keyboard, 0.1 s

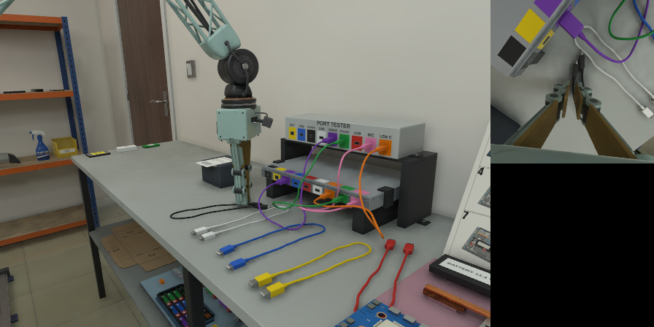R -18 313 875, 0 100 0, -34 0 -94, 12. Camera 343, -1 25 97, 100 4 0

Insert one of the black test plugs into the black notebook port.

> a1 f2
